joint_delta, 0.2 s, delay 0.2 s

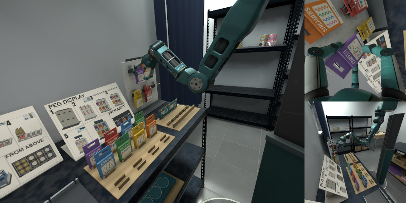R joints -27 23 108 -33 -68 -115, 613 213 302, 59 34 -73, -75 56 -35, 64, tips 0 -46 152, 25 14 149, -41 23 152. Torso joints 793. Base. Camera -236 462 462, 88 -31 -37, -37 -92 -11

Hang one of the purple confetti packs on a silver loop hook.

R503524441499533521485t500513498i500500499m516491497 B500500500
